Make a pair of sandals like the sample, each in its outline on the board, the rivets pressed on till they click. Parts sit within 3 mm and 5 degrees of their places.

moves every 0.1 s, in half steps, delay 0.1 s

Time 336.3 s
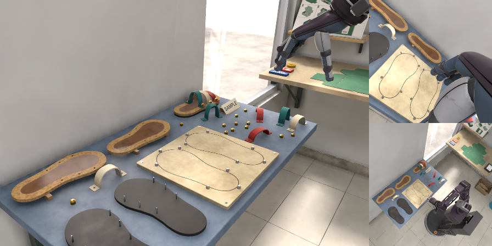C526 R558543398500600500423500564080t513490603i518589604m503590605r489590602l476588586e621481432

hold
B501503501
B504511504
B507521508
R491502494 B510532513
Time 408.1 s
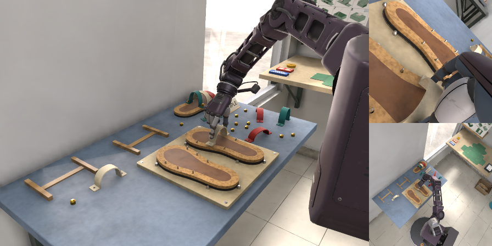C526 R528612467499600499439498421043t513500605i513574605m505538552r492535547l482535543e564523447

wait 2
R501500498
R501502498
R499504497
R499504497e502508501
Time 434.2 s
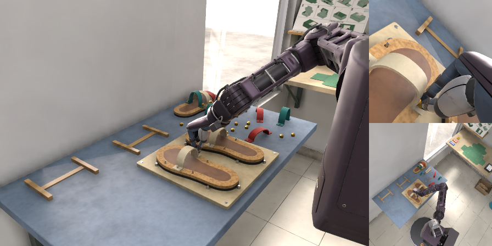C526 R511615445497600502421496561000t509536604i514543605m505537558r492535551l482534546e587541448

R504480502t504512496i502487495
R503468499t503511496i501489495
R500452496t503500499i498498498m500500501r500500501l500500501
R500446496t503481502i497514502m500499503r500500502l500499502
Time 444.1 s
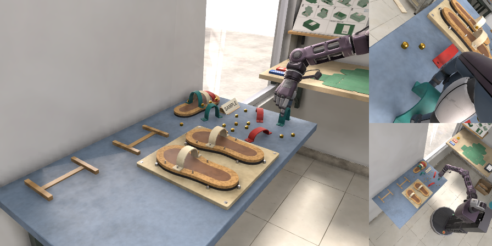C526 R595616516499600499439499421024t512513605i513564605m505537557r492533551l483533546e658546503

R460456459t501512498m500500498r499500498l500500498
R440456439m500500498l500501499
R425462426
R418472419e449482490
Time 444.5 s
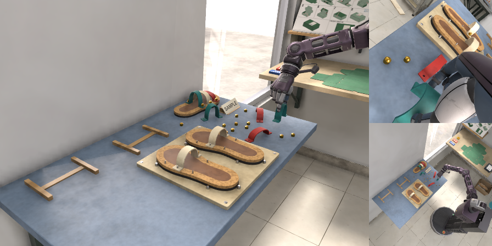C526 R587609509499600500439499421024t512514605i513564605m505537554r492533549l482533544e656543503

R416480415t501510499m500501499r500501499l500501499e439484486
R416484415e430486481
R415488413
R415492413
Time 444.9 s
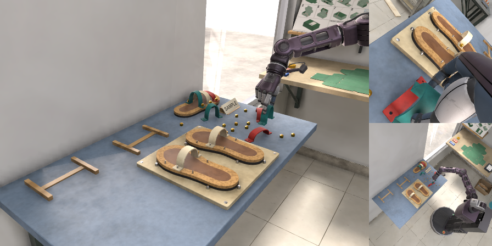C526 R568604490499600500439499421024t513514605i513564605m505538553r492534548l482534543e639539499

R416496415t501511498r500501499l500501499
R417500417
R420502420e421506450
R428504427e429508449
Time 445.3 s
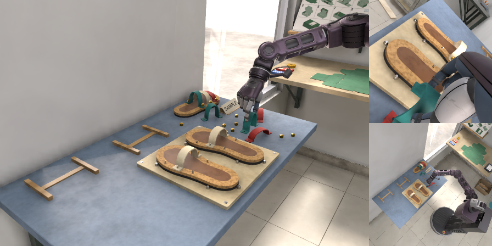C526 R550604473500600499439499421024t513514605i513564605m505538553r492535547l482535543e623541490

R441506441e439512453
R458510455e454512461
R474510470
R487508482
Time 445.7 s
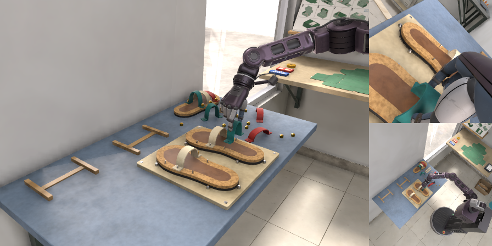C526 R539605463500600499439499421024t513514605i513564605m505538553r492535547l482535542e615542482

hold
hold
hold
R501500497500498500500
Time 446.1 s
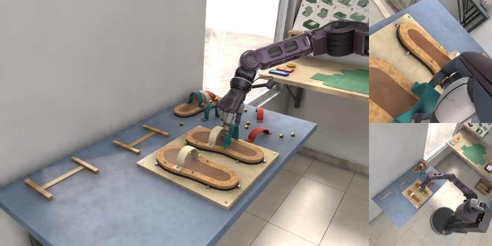C526 R537607461499600499439499421024t513514605i513564605m505538553r492535547l482535542e613543481

hold
R499504498
R500508500
R500510500499500498500
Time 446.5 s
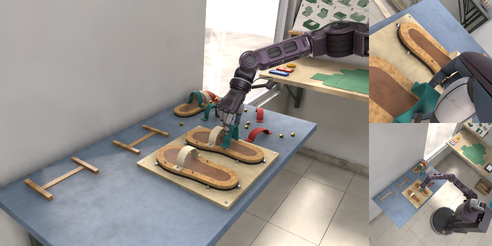C526 R537608461499600499440499420024t513514605i513564605m505538553r492535547l482535542e612544480

R501510497
R501506497
R501502497
hold
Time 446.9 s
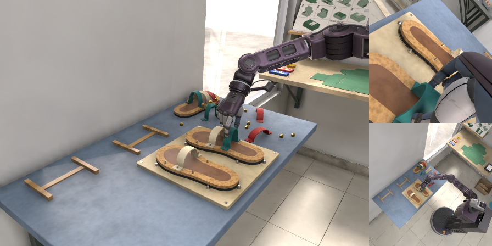C526 R537609461500600499440499420024t513514605i513564605m505538553r492535547l482535542e612545479

hold
Rt501506499i501494499r500501500
Rt500501500i500499500r500501500
Rt500498500i500502500r500499500
Ri500502500r500499500
R501496497t500499500
R501492497
R500482500m500499503r500500502l500499501
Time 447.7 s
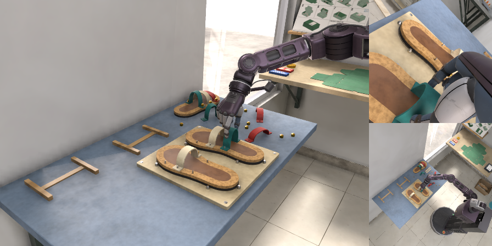C526 R537609461500600499440499420027t513512605i513567605m505538553r492535547l482535542e612545479

R500472504501504502500m500499506r500499503l500498504
R501466517503510501500t500505500i500491500m500499509r500499508l501498507
R504470538503524501500t500510500i500490500l501499506
R503480556503538503500t500505500i500497500m500500503r500500504
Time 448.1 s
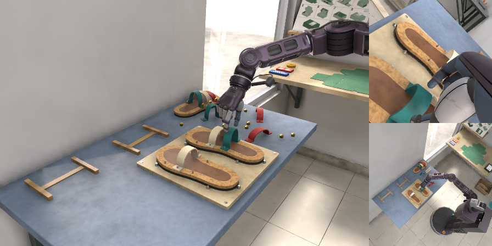C526 R537603464499600500436500423022t513514605i513562605m505536561r492533553l482533548e615541483

R503496566503548503500i500499500m500500501e530478528
R501508570504554505500t500500499i500499500e526478524
R501516570504556505500t500505499i500494499m500500499
R502522569506556504500t500501500i499500500m500501500
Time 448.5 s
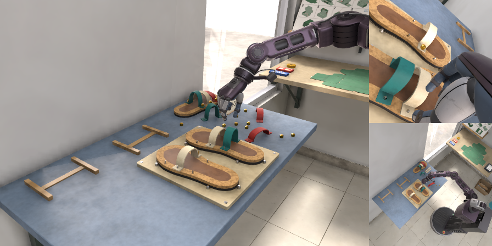C526 R537603476498600502416499446017t513518604i513559605m505536562r492534555l482533550e619538487

R502524567507556501500t500504499i500496499
R501528565507556501500t500499500i500501500m500500501e491492495
R499530562507554501500t500503500i500496500m500500499e489498490
R501532556505548502500t501507499i501493499m500500497r500500498l500500498e487510490
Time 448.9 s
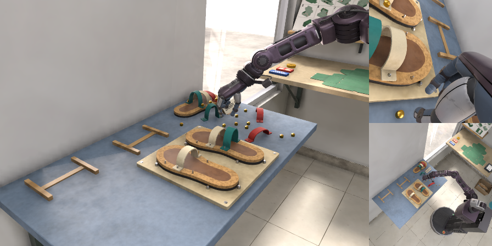C526 R537609493498600508401499488012t513521604i513556605m505537562r492534555l482533550e619535487

R499530553505538502500t500500501i500501501m500500501r500500501l500500501e488522492
R500532544503528501500t499498501m500500501l500500501
R500526530t499497501i499504501e497538497
R500520515502504499500m500500501e504536500
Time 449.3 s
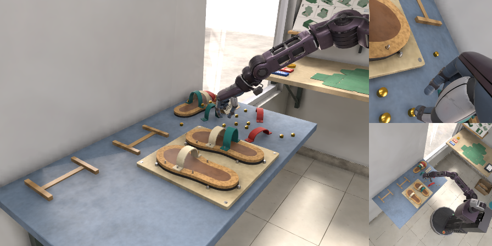C526 R537616503500599510401499513011t513522604i513556606m506537562r492534556l482533550e618541486

R503510507e503520501
hold
R501498497
hold
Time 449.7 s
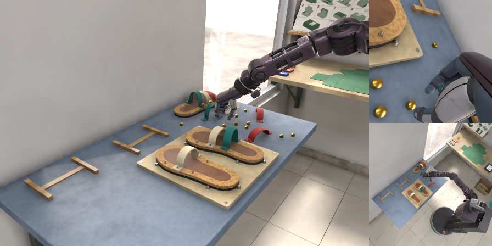C526 R538618505500599511401499513011t513522605i513556606m506537563r492534556l482533550e618543486

hold
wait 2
R500496496
hold
hold
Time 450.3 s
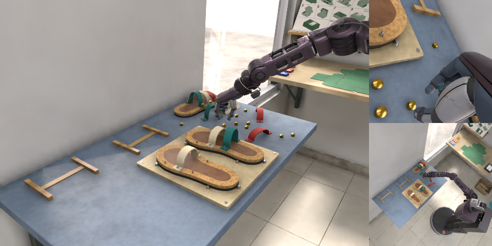C526 R537618505500599511401499513011t513522605i513556606m506537563r492534556l482533550e618543485

hold
R504508498
R504518500498500501500
R504526500
R504526498t500506500i500494500e504530498
